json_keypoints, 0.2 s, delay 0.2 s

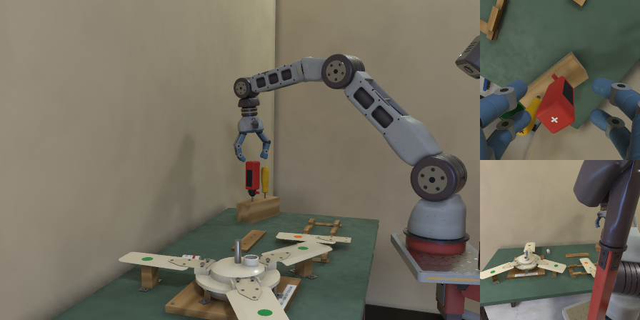R 855 -365 1051, -8 -4 -100, 93 35 -9, 65, tips 18 -41 147, 18 40 147, -18 40 146, -18 -41 146. Base. Camera 702 1385 1264, 11 -99 -13, -99 -11 0
{"arm": {"points": [865.1, -360.5, 1170.1, 815.7, -380.1, 1054.4, 895.0, -350.4, 1046.8], "thumb": [18.2, -40.6, 146.5], "index": [18.4, 40.5, 146.5], "middle": [-18.4, 40.5, 146.5], "ring": [-18.4, -40.6, 146.4]}, "base": [0.0, 0.0, 0.000]}

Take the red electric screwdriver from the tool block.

{"arm": {"points": [858.3, -399.8, 1174.5, 816.0, -410.1, 1054.8, 899.5, -391.7, 1054.3], "index": [18.4, 40.6, 146.3], "middle": [-18.4, 40.8, 146.5], "ring": [-18.4, -41.5, 146.3]}}
